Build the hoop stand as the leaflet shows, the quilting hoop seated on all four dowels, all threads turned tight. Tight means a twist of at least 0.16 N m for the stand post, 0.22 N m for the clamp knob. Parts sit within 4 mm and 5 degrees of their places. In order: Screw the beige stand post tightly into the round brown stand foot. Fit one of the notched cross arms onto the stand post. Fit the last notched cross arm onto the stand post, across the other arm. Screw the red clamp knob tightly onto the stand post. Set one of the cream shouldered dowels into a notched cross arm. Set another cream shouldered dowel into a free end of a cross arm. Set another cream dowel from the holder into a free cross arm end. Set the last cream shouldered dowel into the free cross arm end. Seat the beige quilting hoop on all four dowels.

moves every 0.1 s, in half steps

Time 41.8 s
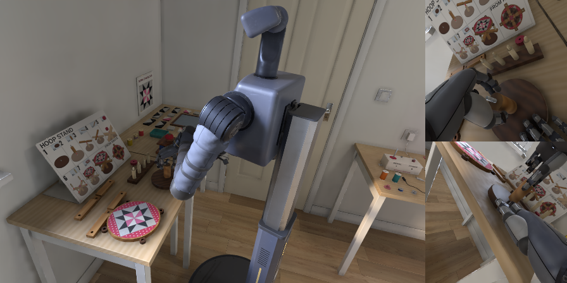C528 R491706517473596487414471458030t556604574i527644596m504654602r482645597l461621588e595650510 L457679504500600501600500508039t515481625i524426625m506427626r490460566l479461560e484647426

Rm499492508 Lt500496500i500505500m500506500
L501502502498500501500t500495500i500505500m500506500e493498503
L500502500498506501500t499495500i500505500m500506500
Rm500492508 L500500500500508500500t499500500i500505500m500501499
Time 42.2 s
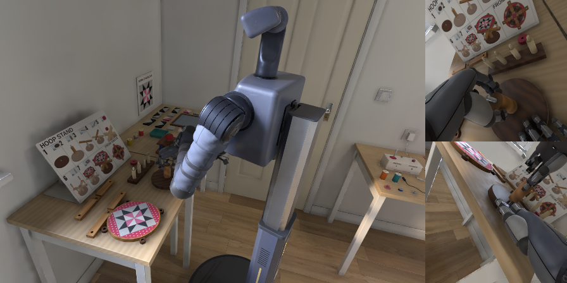C528 R491706517473596487414471458030t556604574i527644596m504653602r482645597l461621588e595650510 L457679504500600500599500511029t515477625i524432626m506434626r490460566l479461560e484646427

L500500500500520500500i500506500
L501502502500540500500t500493498i500502499m500505498l500500499
Rm500492509 L499500503500566500500t501486497i499504498m500508498r500500497l500500498
L498500501499588498500t501486497l501500497e439480424
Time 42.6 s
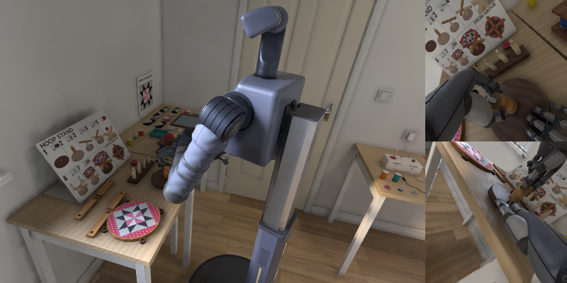C528 R491706517473596487414471458030t556604574i527644596m504654602r482645597l461621588e595650510 L457679504500600500597500475027t516476625i524434625m506434626r490460564l479461558e479646420

L498500501500600500500r500500497
L499500503500602500500t499486497i499505499m500508498r500500497l501499497
Rm500492508 L501500502501604497500t499485497i499506499r500500497e419446435
L501500502501604497500t499483496m499509497r500500497l500500498
